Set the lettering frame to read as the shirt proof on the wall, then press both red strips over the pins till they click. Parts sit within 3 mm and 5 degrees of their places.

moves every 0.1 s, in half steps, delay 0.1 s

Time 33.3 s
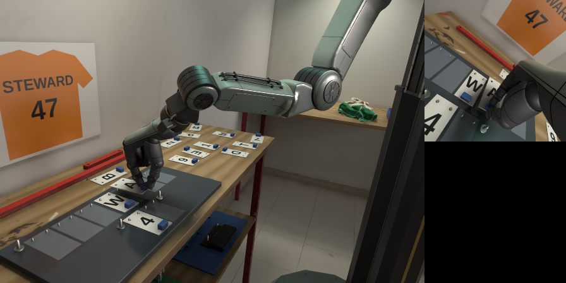C519 R465580410500600500410500544000t519541648i522567650m508554576r486551568e569525443

hold
hold
hold
Rt503513496m500501499r500499503
hold
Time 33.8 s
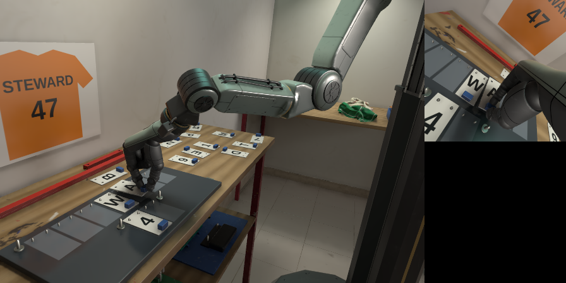C519 R465581410500600501410500543000t519541648i522567650m508554576r486551568e569525443

hold
Rr500499502
hold
Rr500499501
Rr500499501
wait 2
R499502503500508500500
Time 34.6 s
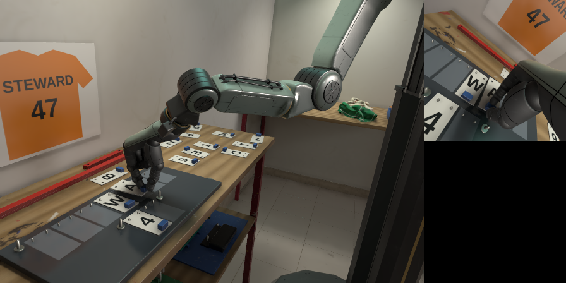C519 R465581410500600501410500543000t519541648i522567650m508555576r486548573e569525443

R498502504500514500500
R498504504500510500500
R498506501
R500510500
